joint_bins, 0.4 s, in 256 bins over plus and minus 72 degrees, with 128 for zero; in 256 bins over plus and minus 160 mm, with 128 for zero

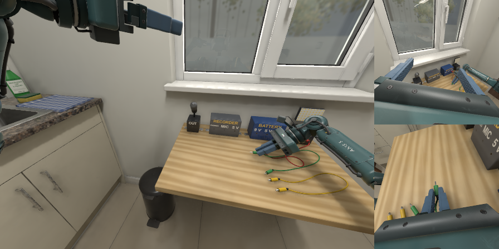R joints 54 53 -40 68 -70 87 -74, 541 -320 44, 12 73 -67, 99 -17 0, 11. L joints 91 36 -36 117 -112 69 25, 446 54 468, 70 -71 -11, -72 -68 -18, 110. Torso joints 252. Base. Camera 120 -2 425, 86 -2 -50, -2 -100 0

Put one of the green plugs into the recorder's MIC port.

123 135 121 157 110 87 183 0 128 128 128 128 128 128 128 255 128 128 128 128
